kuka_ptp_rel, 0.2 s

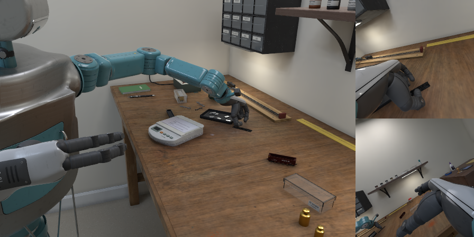R joints 41 39 0 134 -97 54 -116, 484 -121 1045, -4 98 -20, 97 8 23, 96, tips 15 -12 123, 21 106 124, 4 106 125. L joints 87 86 -79 97 46 -69 111, 547 604 798, 34 -5 -94, -15 -99 0, 15, tips 17 -26 106, 17 -68 108, 6 -43 74. Torso joints 140. Camera 799 -420 1255, -42 82 -38, 89 46 -1

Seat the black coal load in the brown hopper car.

L: PTP_REL {A1 -1.32, A2 -0.47, A3 -0.66, A4 -0.71, A5 -0.89, A6 1.57, A7 1.27}
L: GRIP(14.8)
